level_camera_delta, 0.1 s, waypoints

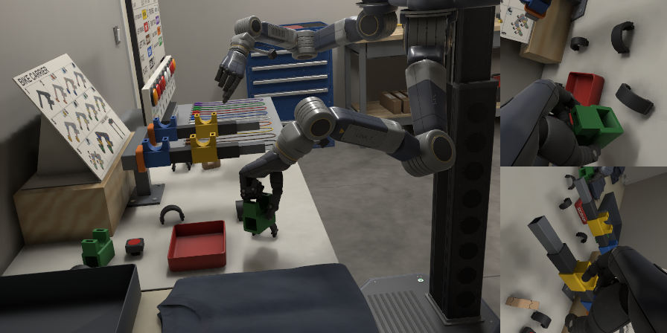R -103 334 1573, -50 87 -2, 5 1 -100, 33, tips 15 14 124, 15 79 125, 6 44 74, -10 40 66, -22 39 60. L -21 470 1021, -20 93 -30, 82 0 -57, 23, tips 15 -19 124, 16 -70 125, 6 -44 67, -10 -40 59, -21 -40 54. Base. Camera 560, -3 34 94, 100 8 0

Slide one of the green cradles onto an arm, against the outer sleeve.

R500500500499499499500t500500500i500499500m500500500r500501500l500500500 L537457570500532500486t501479495i502521494m500500496r500499498l500499497 B500500500
